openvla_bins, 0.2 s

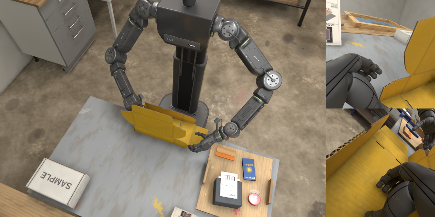R -64 82 1402, 1 53 85, 91 34 -22, 43, tips 13 11 105, 18 66 105, 3 67 105, -10 68 102, -23 70 92. L 154 162 1267, -71 -3 70, 50 -73 47, 70, tips 13 2 105, 17 -81 105, 3 -80 105, -10 -81 102, -23 -81 89. Base. Camera 2109, -1 -53 -85

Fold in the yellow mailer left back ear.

128 128 128 128 128 128 141 128 128 128 128 128 128 128 128 128 128 128 128 128 128 128 113 155 119 133 120 128 222 128 128 128 128 128 128 128 128 128 128 128 128 128 128 128 128 128 128
